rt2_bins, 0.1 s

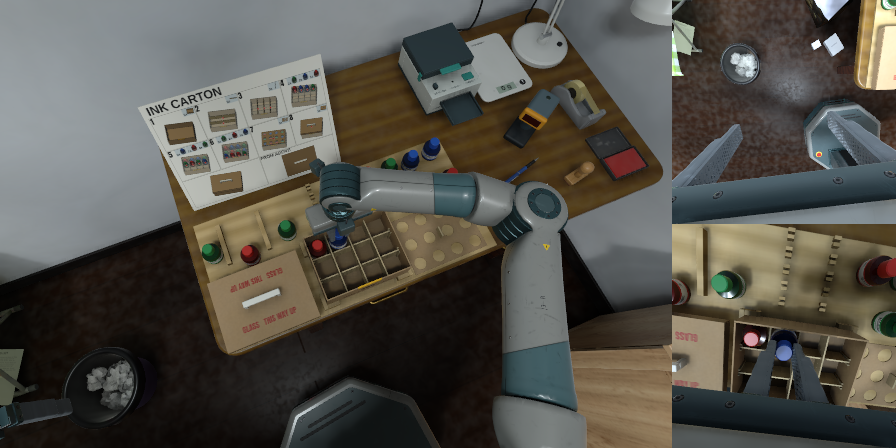R 597 -233 114, 0 0 -100, -11 -99 0, 24. L 498 392 299, 0 0 -100, 0 -100 0, 128. Base. Camera 358 -89 993, 28 -16 -95, -48 -88 1

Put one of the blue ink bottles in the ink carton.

0 128 128 122 128 128 128 253 128 128 128 128 128 128 0 128 128 128
